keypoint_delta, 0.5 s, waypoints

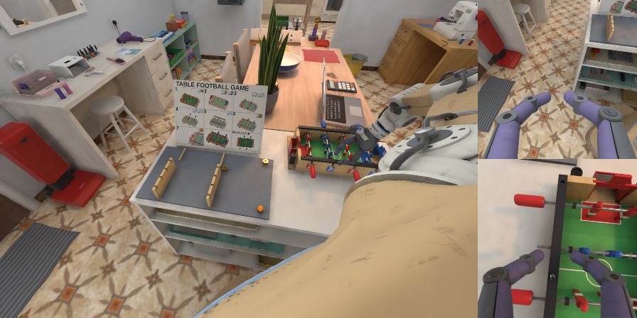R 399 553 507, -45 89 5, 10 0 100, 35, tips 0 -27 146, 0 25 146. L -544 438 -26, -7 64 76, 100 0 9, 17, tips 0 17 146, 0 -17 146. Base. Head -40 48. Camera 654, 0 74 67, 100 0 0

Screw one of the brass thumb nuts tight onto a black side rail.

R285477543599523473543523474t500500500i500501500 L500500500504500501495500500t500500500i500500500 B500500500
